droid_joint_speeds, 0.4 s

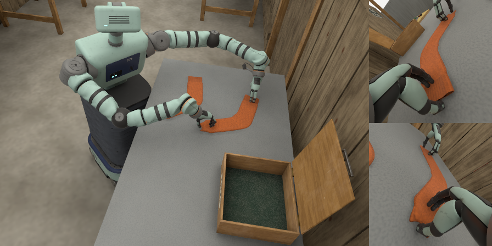R joints 87 7 -46 66 75 -77 24, 579 182 13, 2 5 -100, 46 88 5, 40, tips 12 13 104, 18 66 105, 3 66 105. L joints 53 83 -35 58 148 -81 -45, 577 520 13, 4 -4 -100, -68 73 -5, 41, tips 12 -13 104, 18 -66 105, 3 -67 105. Torso joints 121. Base. Camera 1210 -523 1049, -50 45 -74, 63 78 5

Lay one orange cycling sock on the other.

[0.04, -0.03, 0.01, -0.08, 0.01, 0.02, -0.03, 0.75, -0.001, 0.015, 0.000, 0.000, -0.017, -0.001, 0.000, -0.018, 0.000, 0.03, -0.01, -0.01, 0.01, -0.02, 0.00, 0.03, 0.71, 0.000, -0.014, 0.000, 0.000, 0.017, -0.001, 0.000, 0.014, 0.000, 0.000, 0.000, 0.000, 0.000]
